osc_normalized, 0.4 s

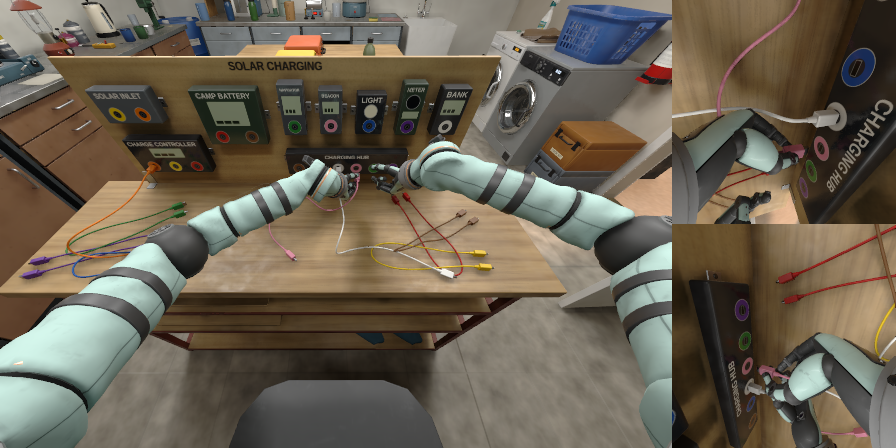R 633 -104 130, 71 70 -13, 0 -18 -98, 13, tips 13 22 104, 13 57 106, 6 37 62. L 667 -59 87, 80 -60 -4, 6 1 100, 0, tips 13 -31 104, 14 -49 105, 5 -38 52. Base. Head 0 42. Camera 143 -1 503, 64 0 -77, 0 -100 0

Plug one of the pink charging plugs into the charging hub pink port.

[0.084, 0.042, -0.045, 0.000, 0.000, 0.000, 0.69, 0.000, 0.000, 0.000, 0.000, 0.000, 0.000, 0.000, 0.000, 0.000, 0.073, 0.001, 0.003, 0.015, 0.015, 0.014, 1.00, 0.000, 0.000, 0.000, 0.000, 0.000, 0.000, 0.000, 0.000, 0.000, 0.000, 0.000, 0.000, 0.000, 0.000]
